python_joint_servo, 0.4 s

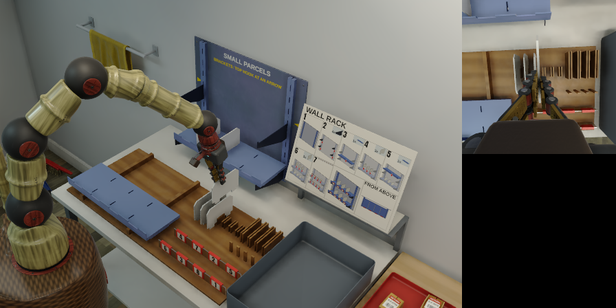R joints -4 9 34 88 9 34 -27, 653 69 231, 23 10 -97, 41 -91 0, 3. Torso joints 258. Camera 92 -1260 1425, 33 73 -60, 91 -41 1
arm.servo_j([-0.072, 0.156, 0.599, 1.541, 0.152, 0.602, -0.463])
arm.gripper.move(0.003)
torso.move(0.258)

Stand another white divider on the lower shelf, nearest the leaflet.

arm.servo_j([-0.216, 0.235, 0.547, 1.443, 0.093, 0.656, -0.270])
arm.gripper.move(0.000)
